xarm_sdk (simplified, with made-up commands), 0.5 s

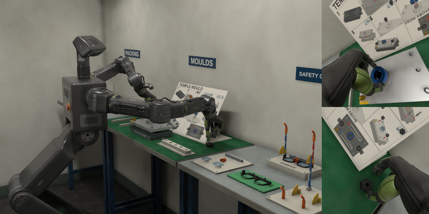R 583 -298 55, 0 1 -100, 79 61 0, 50, tips 15 15 124, 24 79 126, 6 79 126, -10 41 65, -21 39 59. L 401 57 123, -1 1 -100, -92 -40 1, 26, tips 15 -18 124, 16 -74 125, 6 -45 63, -10 -43 56, -22 -42 51. Base. Camera -385 -1927 600, 38 90 -20, 92 -39 -1
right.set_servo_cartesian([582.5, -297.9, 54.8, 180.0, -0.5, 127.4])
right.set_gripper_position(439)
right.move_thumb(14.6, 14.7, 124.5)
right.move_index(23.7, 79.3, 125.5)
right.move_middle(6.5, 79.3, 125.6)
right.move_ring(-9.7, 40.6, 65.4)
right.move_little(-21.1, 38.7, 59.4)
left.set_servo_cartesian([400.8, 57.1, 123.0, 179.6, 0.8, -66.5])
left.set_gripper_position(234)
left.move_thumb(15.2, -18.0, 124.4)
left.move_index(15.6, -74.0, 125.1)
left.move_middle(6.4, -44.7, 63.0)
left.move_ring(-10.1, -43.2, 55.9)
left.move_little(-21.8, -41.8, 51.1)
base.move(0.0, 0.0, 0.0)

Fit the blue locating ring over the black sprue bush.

right.set_servo_cartesian([582.6, -297.7, 54.9, 180.0, -0.4, 127.4])
right.set_gripper_position(442)
right.move_thumb(14.8, 14.3, 124.5)
right.move_index(23.5, 79.2, 125.6)
right.move_middle(6.4, 78.9, 125.5)
right.move_ring(-9.7, 40.6, 64.9)
right.move_little(-21.6, 38.8, 59.5)
left.set_servo_cartesian([401.3, 59.9, 116.9, 179.6, 0.8, -66.5])
left.set_gripper_position(100)
left.move_thumb(16.0, -32.1, 122.0)
left.move_index(17.0, -59.3, 122.2)
left.move_middle(6.4, -44.7, 62.9)
left.move_ring(-10.2, -43.5, 55.7)
left.move_little(-21.1, -41.0, 51.9)
